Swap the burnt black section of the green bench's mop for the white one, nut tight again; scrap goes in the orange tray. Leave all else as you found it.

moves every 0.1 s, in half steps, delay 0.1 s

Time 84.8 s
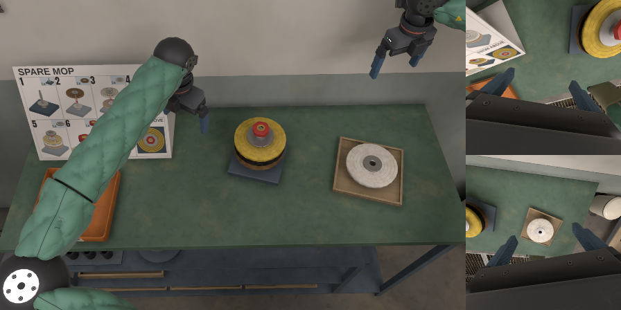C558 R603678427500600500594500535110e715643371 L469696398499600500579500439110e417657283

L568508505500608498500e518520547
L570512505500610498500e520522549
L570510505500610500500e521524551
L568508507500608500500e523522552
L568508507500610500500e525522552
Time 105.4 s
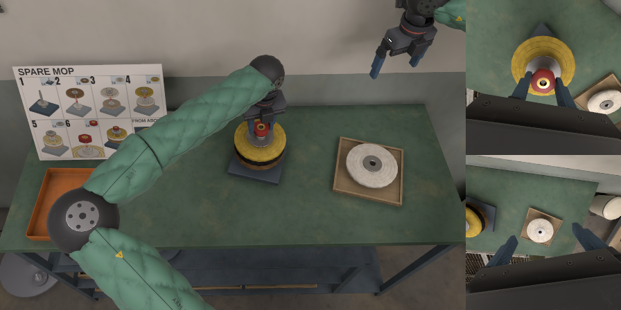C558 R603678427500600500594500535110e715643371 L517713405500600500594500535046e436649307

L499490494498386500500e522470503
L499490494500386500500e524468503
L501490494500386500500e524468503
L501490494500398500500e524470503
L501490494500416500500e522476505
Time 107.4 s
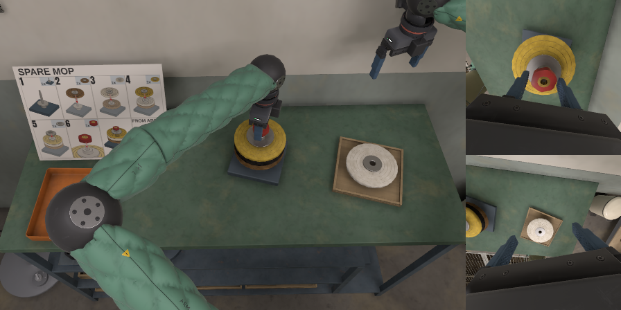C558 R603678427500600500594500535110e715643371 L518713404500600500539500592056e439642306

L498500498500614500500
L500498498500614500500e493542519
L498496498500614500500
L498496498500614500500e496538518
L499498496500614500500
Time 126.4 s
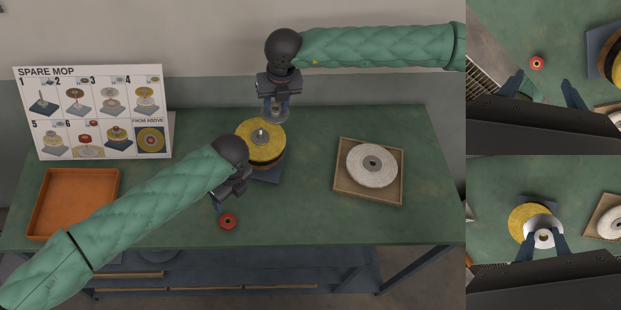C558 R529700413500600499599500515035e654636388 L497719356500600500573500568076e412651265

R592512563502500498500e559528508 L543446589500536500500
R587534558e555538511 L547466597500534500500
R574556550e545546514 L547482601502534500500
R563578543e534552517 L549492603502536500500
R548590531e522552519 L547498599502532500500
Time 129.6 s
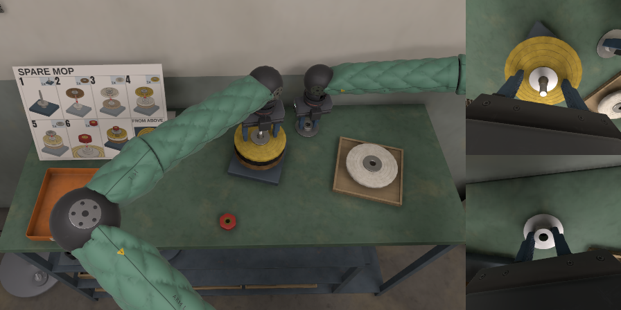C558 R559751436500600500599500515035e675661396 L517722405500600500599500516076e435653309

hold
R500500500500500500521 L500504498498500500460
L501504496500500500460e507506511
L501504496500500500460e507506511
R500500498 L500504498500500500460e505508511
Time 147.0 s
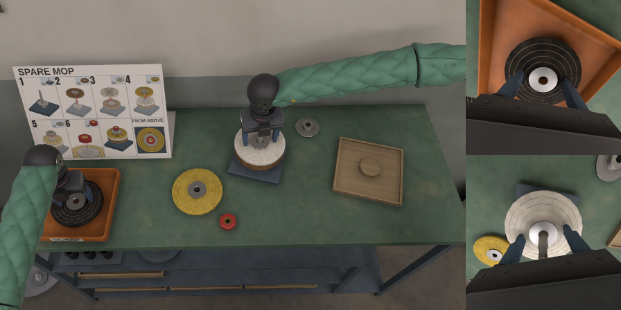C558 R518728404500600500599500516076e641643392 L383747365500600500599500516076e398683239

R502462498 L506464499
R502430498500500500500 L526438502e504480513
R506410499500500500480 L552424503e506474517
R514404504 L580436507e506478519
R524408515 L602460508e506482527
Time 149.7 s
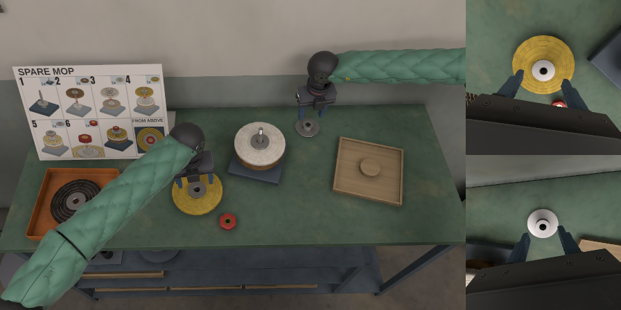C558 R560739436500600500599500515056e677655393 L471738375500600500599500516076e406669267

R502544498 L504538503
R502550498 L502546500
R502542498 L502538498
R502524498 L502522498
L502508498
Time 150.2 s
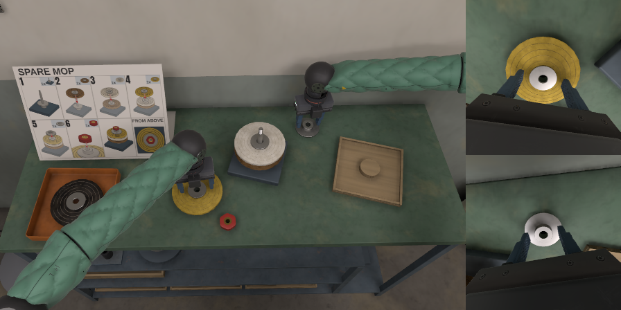C558 R559749436500600500599500515056e676660395 L471747375500600500599500516076e406673268

R502500498
hold
hold
hold
R502498498500500500460 L502502498500500500460
R502498498500500500460 L502502498500500500460
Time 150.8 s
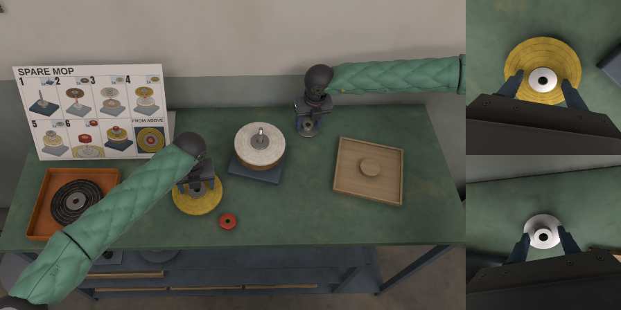C558 R560751436500600500599500515056e675661396 L471748375500600500599500516076e406673268

R502498498500500500460 L502502498500500500460
R502498498500500500463 L502502498500500500460
R502494498 L502500498500500500490
R502482498e490496501 L502486498500500500490e505492509
R502460500e494488497 L502464498500500500490
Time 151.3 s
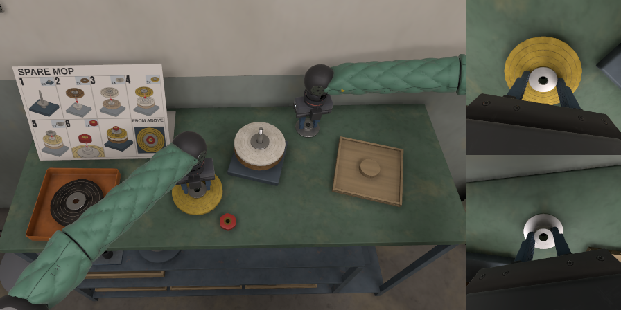C558 R560751435500600500599500516035e675661396 L471748375500600500599500516055e406673268

R502428498e495476493 L504426499
R505400497e497470490 L506398501
R505386495e498466488 L514384504
R507384495e498466488 L521384509
R509388493e498464486 L532390518
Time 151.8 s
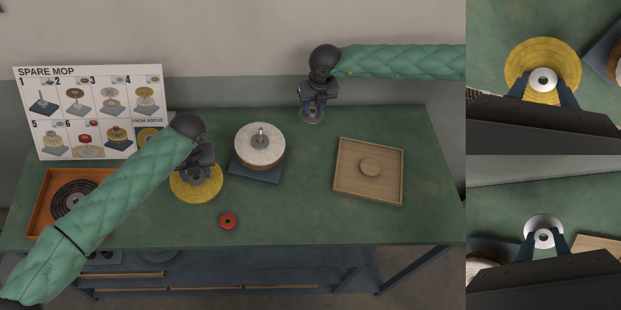C558 R560729435500600500599500516035e677652392 L473727376500600500599500516055e407666267

R512390489e500466484 L545400526
R520392485e506468483 L560412536
R529394478e519468478 L575426542
R550416460e540478475 L588448550
R566448446e558492474 L594470553
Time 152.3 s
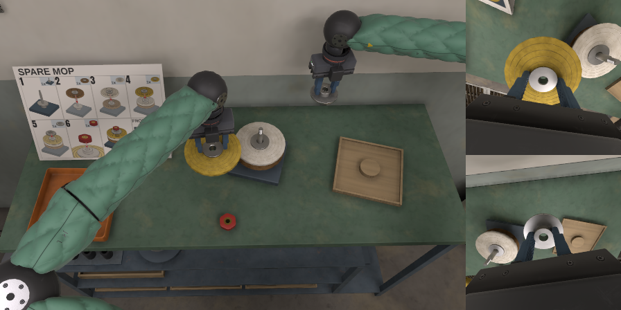C558 R565702431500600500599500516035e683641385 L487704385500600500599500516055e416653278

R570486443e563506478 L597486556
R564516446e559518484 L597494558
R541530465e535520495 L591498555
R519526482 L582500549
R503510494 L556500534
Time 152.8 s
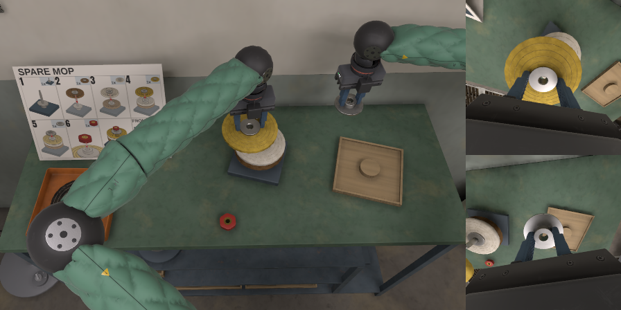C558 R580703420500600500599500516035e699641379 L511702400500600499599501516055e431646299

L530504516
L512500504
hold
hold
hold
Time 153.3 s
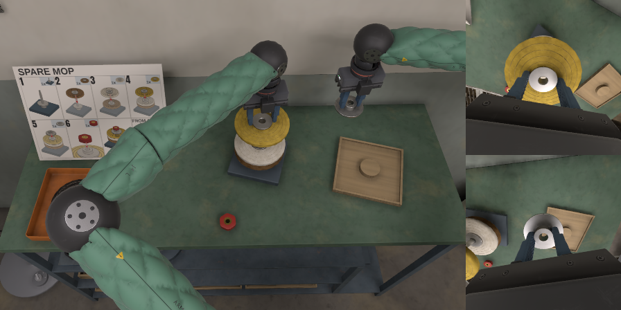C558 R580704419500600500599500516035e700642379 L518703404500600500599500516055e437646307

hold
hold
R497494495 L497496495
R495494495 L495496495
L495496495
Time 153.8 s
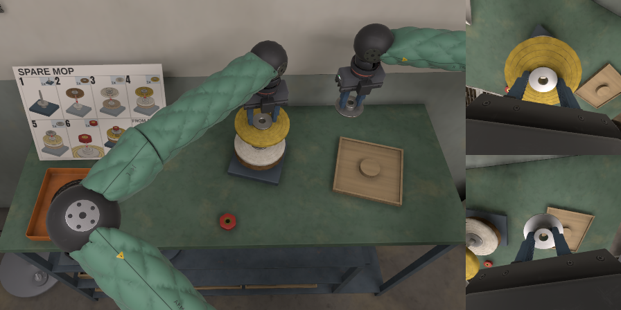C558 R580704419500600500599500515035e700642379 L518703405500600500599500516055e437646307

R496496497
hold
hold
L500508500
L500518500e504514515
L498526500e502516514
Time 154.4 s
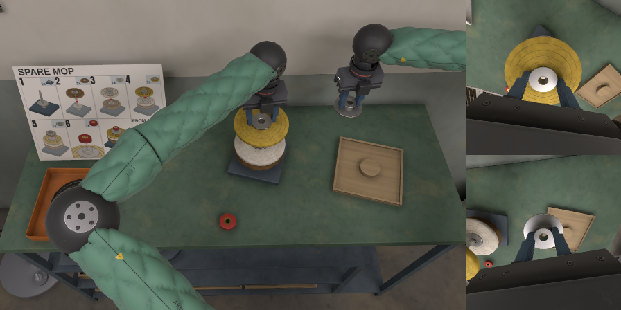C558 R579704419500600500599500516035e699642379 L517704405500600500599500516055e437646307

L498528498e500520514
L499532496e500522514
L499532496
L498542498
L498552498
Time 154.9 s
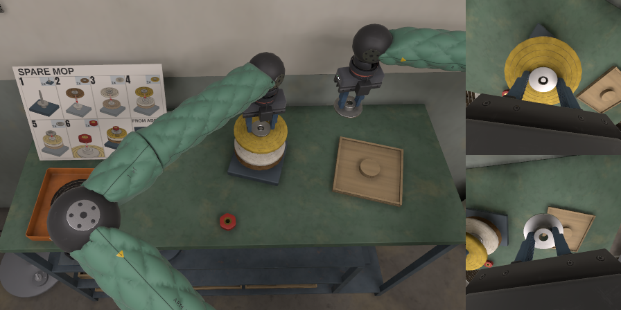C558 R579704419500600500599500516035e699642379 L517713405500600500599500516055e436649308

L498544498
L498528498e502520514
L499510496e505508511
hold
hold
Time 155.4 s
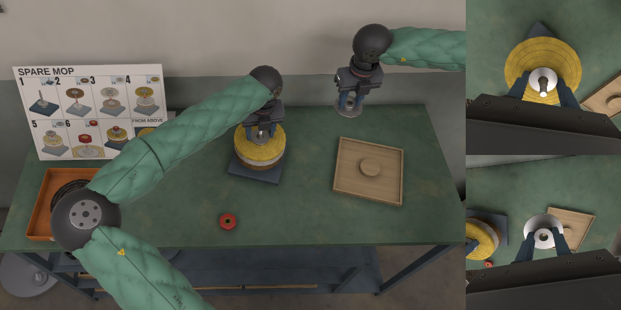C558 R579704419500600500599500516035e699642379 L517722405500600500599500516055e435653309

L498502498
L498502498500500500521
hold
hold
hold
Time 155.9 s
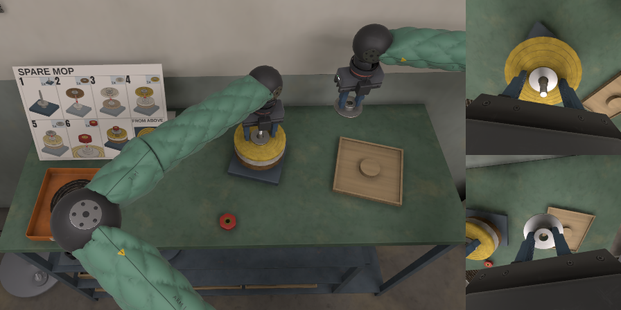C558 R579704419500600500599500516035e699642379 L517722405500600500599500516076e435653309

R498494498 L498500498
R495486495 L498486498
R485476494 L498464498
R461470487 L501434496
R438470481e435482517 L497416490500500500490e511472495
R418476477e418478521 L485418464500496500500e494470473
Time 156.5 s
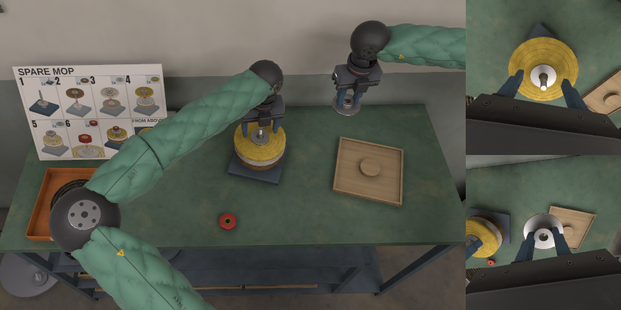C558 R576701419500600500599500515035e696640380 L517716405500600500599500516076e435651308

R410482476e412482524 L469434431500490500500e472478450
R406488475e408486524 L458460408500482500500e455490431
R406490477e408490522 L455482397500474500500e450498425
R408492477e406494522 L454496393500468500500e447506418
R410494478e407496520 L454502395500466500500e449510416
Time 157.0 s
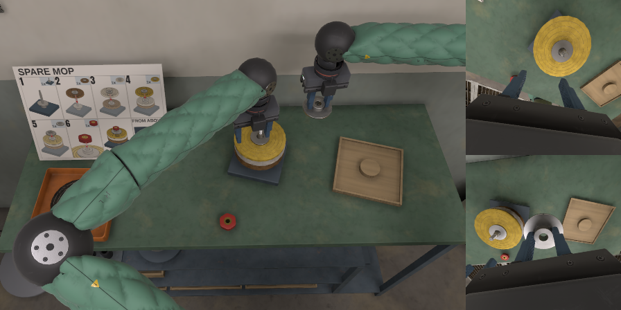C558 R553698413501600500599499515035e676634383 L510702388500600500596500528066e427644292

R412496478e407498516 L455514397498466500500e450518419
R410498478e403500513 L457526397498464500500e452524419
R412502476e406504511 L462548408498466500500e457532432
R416510479e410508512 L468564421500466500500e461540442
R431524485e424516512 L478584438500466500500e469544461
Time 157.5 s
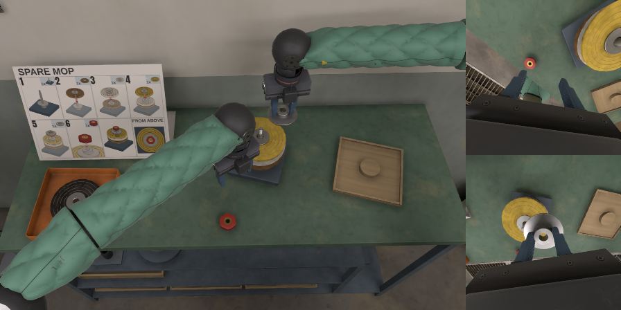C558 R529698407501600500599499515035e653631385 L498708361500600500583500556066e414648267

R451534487e440522514 L484594453498466500500e477544479
R477530493e462522513 L492598471498468500500e482542496
R494518497e479518509 L496594481500470500500e487540506
R502504498e487514506 L501566490500478502500
Re487512506 L501538494500486500500
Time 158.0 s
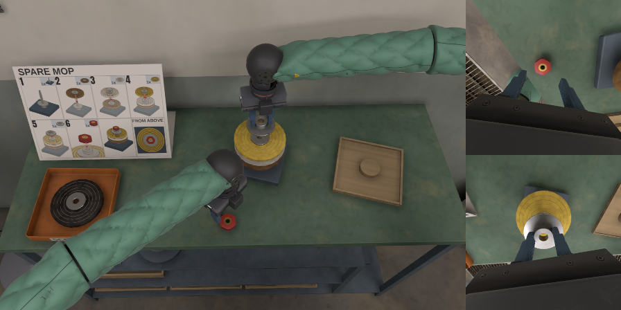C558 R517706404500600500599500515035e642633387 L494733350500600500563500578066e408658260

L502514498500494500500
hold
hold
L502496498
hold
hold
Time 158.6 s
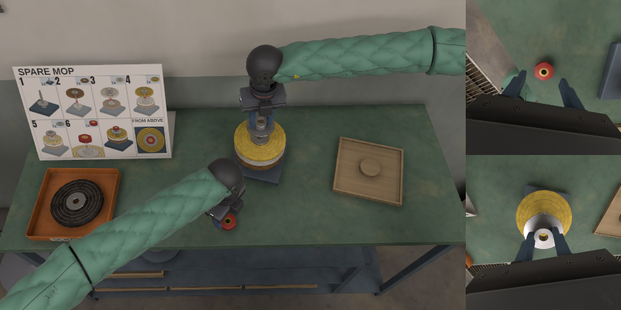C558 R517706404500600500599500516035e642634387 L494738350500600500558500582066e407660261

R504494499 L504496501
R508494499 L506496501
hold
hold
L504496499
hold
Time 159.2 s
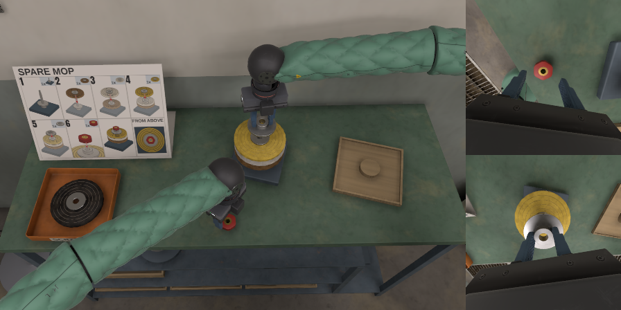C558 R518706404500600500599500516035e643634387 L494738350500600500558500582066e408660262

R502498498 L502498498
R502508500 L502506500
R502520500 L502516500
R502528500 L502532500
R502530498 L502544498
R502530498e486520510 L502542498
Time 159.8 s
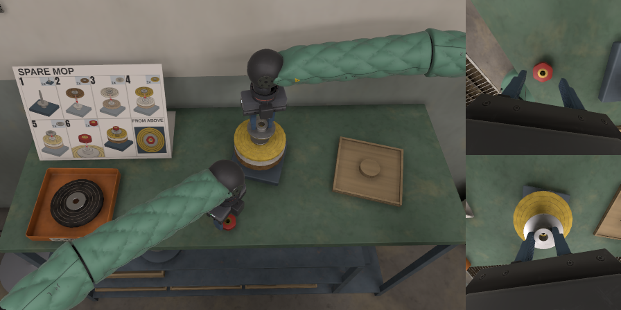C558 R518710405501600500599499516035e642636388 L494742350500600500558500582066e407662263

R503530496e486520510 L502534498
R503526496e486520510 L502522498
R504522499e488520511 L502512498
Re489516509
hold
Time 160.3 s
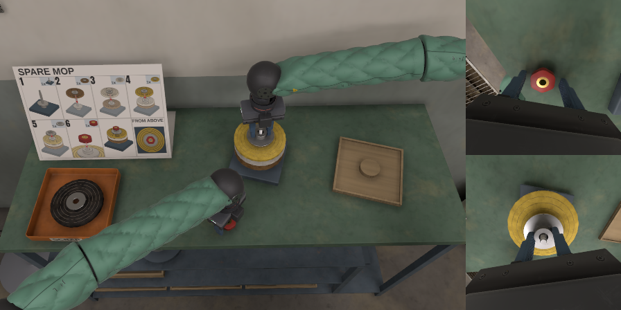C558 R518719404500600500599500516035e642639390 L494751350500600500558500582066e407665265

R502498498
hold
R502500498500500500521 L502498500500500500460
L502498500500500500460
L502498498500500500460
L502496498500500500460
L502496498500500500460
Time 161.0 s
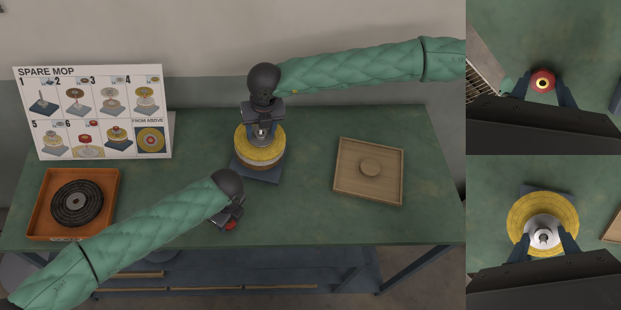C558 R518719404500600500599500515056e641639390 L494751350500600500558500582045e407665265

L502496498500500500490
R502492498 L502494498500500500490
R502480498 L502480498500500500490
R504462499 L502462500500498502500
R504436499e497484492 L504434501500496502500e507472495
R512416500e504476486 L506410503500492500500e509462491
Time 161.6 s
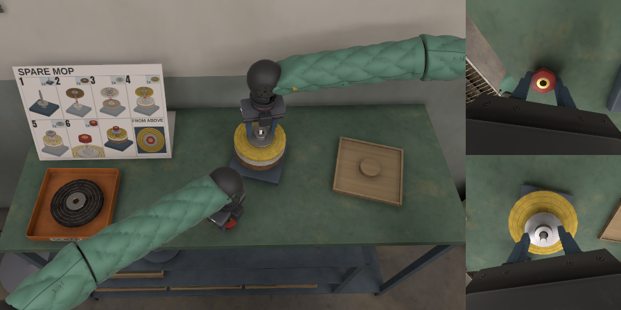C558 R518716404501600500599499515056e642638389 L494748350500600500557500582045e407664264

R538414499e528476486 L507396507500484500500e513460494
R569430499e556486489 L510396515500478500500e516460504
R595456501e577496494 L516398528500472500500e522456519
R605480502e587506496 L521404539500468500500e528452530
R609492501e592512494 L525414554500468502500e536452545
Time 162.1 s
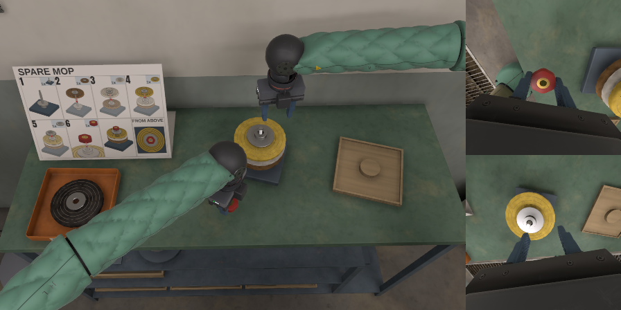C558 R530698405500600500599500515056e655631385 L496723354500600500544500590045e411652262

R609498499e592516492 L530428565500468502500e542456560
R607498498e590518488 L536444578500468500500e549460573
R607500500e591522486 L541460584500468500500e553466582
R607504500e591526486 L543478589502468500500e557474586
R607506500e589530484 L544488593502468500500e560478591
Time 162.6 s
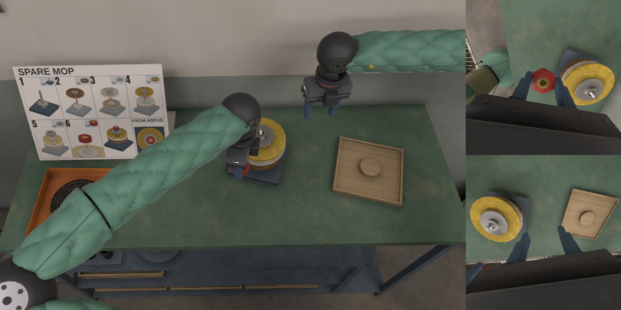C558 R558698405500600500599500516056e682634381 L504706372500600499515501599045e422640277

R599514497e583534483 L544496593502468500500
R583522497e568534487 L544498593502468500500
R551522499e537526497 L539498586502470500500
R522516499e512516504 L532500573502476500500
R505508497 L520504549502484500500
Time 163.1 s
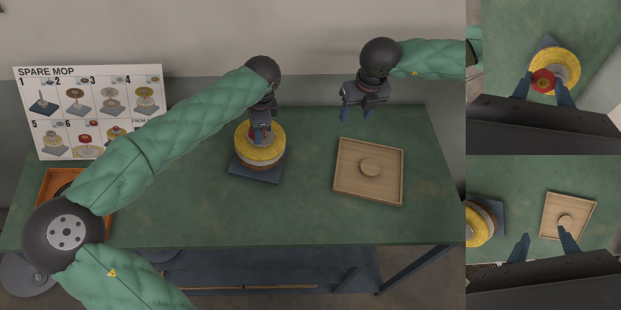C558 R581703406500600500599500515056e704640376 L515705397500600499486501599045e438634297

L510504528502490500500
hold
hold
hold
hold
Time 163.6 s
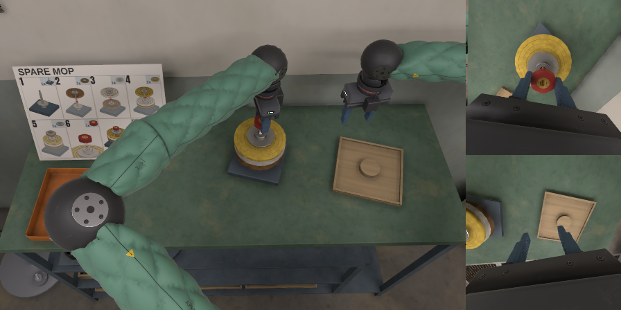C558 R582704406500600500599500515056e704641376 L518706404500600500478500597045e443634304

hold
hold
R496498497 L496498497
R495498495 L495498495
hold
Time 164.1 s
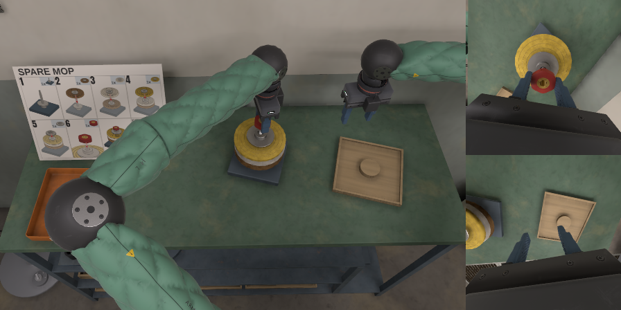C558 R582704406500600500599500515056e704641376 L518706405500600500478500598045e443634304

R496496497
hold
hold
L498506498
L496514497
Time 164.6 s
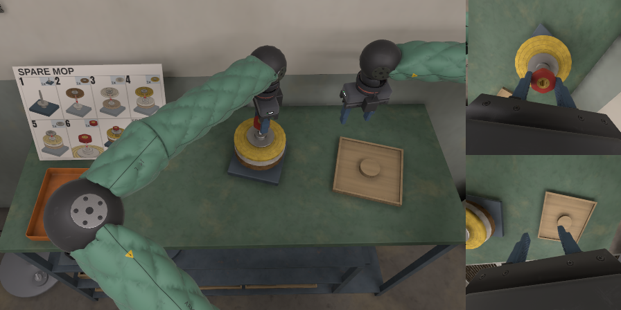C558 R581704406500600500599500515056e704641376 L518706404500600500478500598045e442634303

L496520497
L498522498
L498520498
L498514498
L498506498
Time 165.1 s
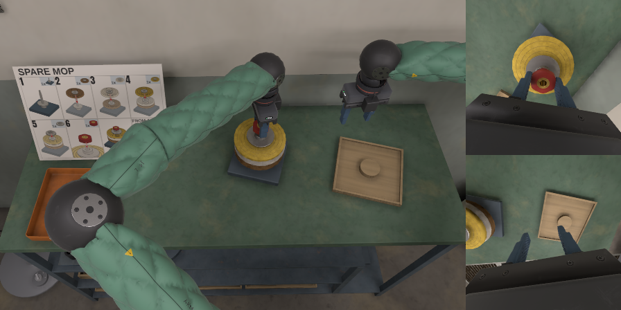C558 R581704406500600500599500515056e704641376 L517712404500600500478500598045e441637305

hold
hold
R498498498 L498502498500532500500e498518514
L498502498500568500500
L498502498500594500500e487542518
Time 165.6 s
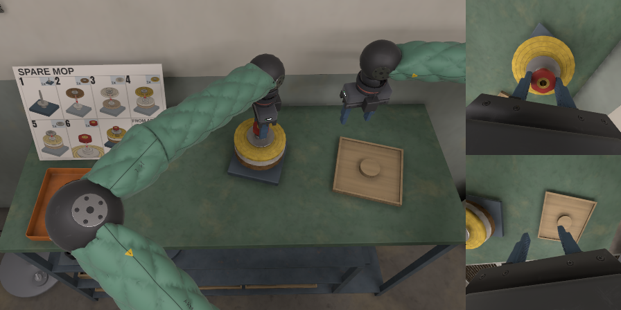C558 R581704406500600500599500515056e704641376 L517712404500600500486500599045e441638305

L498502498500608500500
L498502498500616498500e487548518
L498502498500616498500
L499502496500618500500e489546519
L499502496500614500500
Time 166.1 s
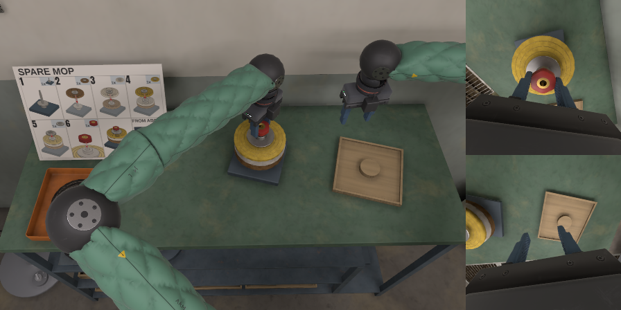C558 R581704406500600500599500515056e704641376 L517712404500600500573500569045e437647307

L499502496500616500500e493544519
L497502495500616500500
L497502495500618500500e496540518
L497502495500616500500
L495502495500616500500e496538516
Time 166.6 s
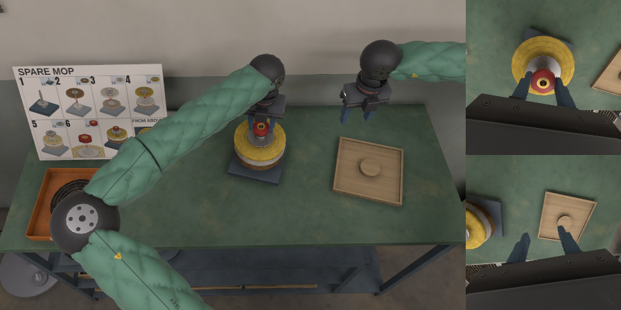C558 R581704406500600500599500515056e704641376 L518713405500600500596500472045e434656309

L495502495500614500500
L495502495500616502500e498538516
L494502497500618502500e500534516
L494502497500616502500
L494502497500616502500e500532514
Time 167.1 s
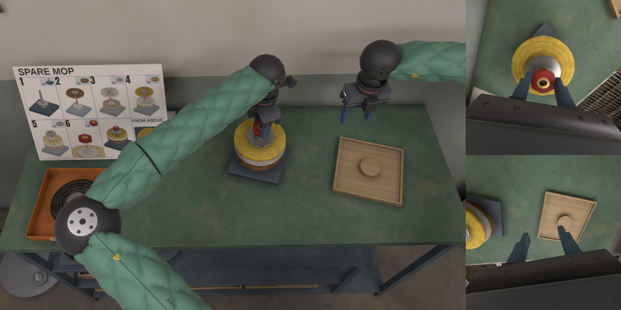C558 R581704406500600500599500515056e704641376 L518713404500600500524500403044e432663311

L494502497500614502500
L494502499500614500500e500530512
L494502499500616500500
L494502499500616502500e502530512
L494502499500616500500
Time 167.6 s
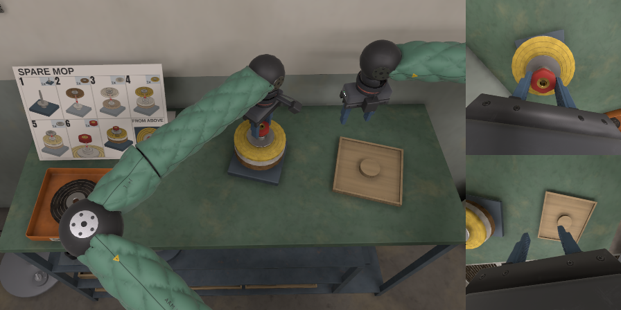C558 R581704406500600500599500515056e704641376 L518713404500600500428500430044e431670313

L494502499502612500500e501528510
L494502499502604500500
L496502499500586500500e503522510
L496502499500552500500
hold
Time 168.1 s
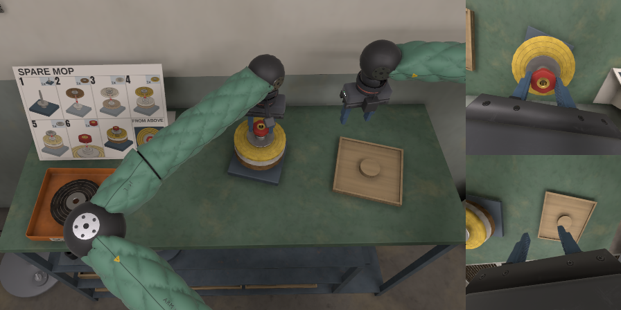C558 R581704406500600500599500515056e704641376 L518713404500600499402500518044e431675314

hold
hold
L496502499502500500513
hold
hold
hold
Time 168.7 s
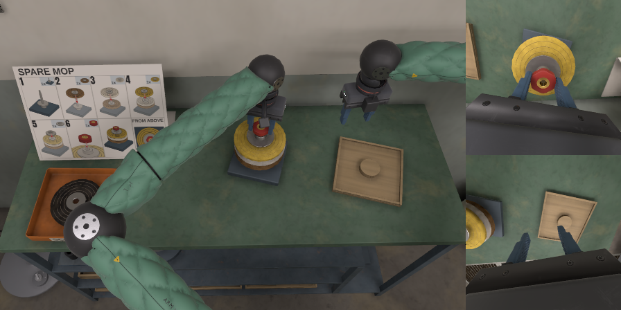C558 R581704406500600500599500515056e704641376 L517713404500600500403500525055e431676314

L500496498500482500500
L501494496500450500500e505494505
L501494496500420500500
L498494498500400500500e504488501
L498496498500390500500
